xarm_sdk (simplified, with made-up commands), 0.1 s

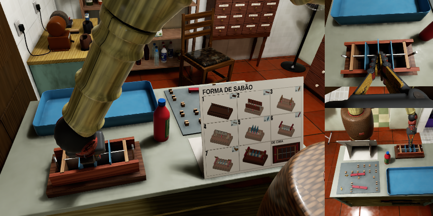R 527 471 108, 54 -12 -84, -23 -97 -1, 2. Base. Camera -14 502 678, 71 -35 -61, -44 -90 1
arm.set_servo_cartesian([526.9, 471.1, 108.4, -179.6, -33.3, -13.3])
arm.set_gripper_position(15)
base.move(0.0, 0.0, 0.0)

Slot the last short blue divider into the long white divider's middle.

arm.set_servo_cartesian([526.7, 470.2, 98.5, -179.6, -33.3, -13.3])
arm.set_gripper_position(0)
base.move(0.1, -0.1, 0.0)
